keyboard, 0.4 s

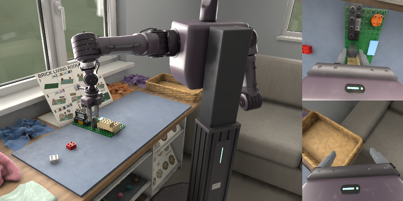R 391 526 1608, -7 74 67, 99 -1 11, 110. L -275 608 1139, 0 100 0, 50 0 87, 38. Base. Camera 683, 1 41 91, 100 -3 0

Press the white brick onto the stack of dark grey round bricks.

L> r1 z8
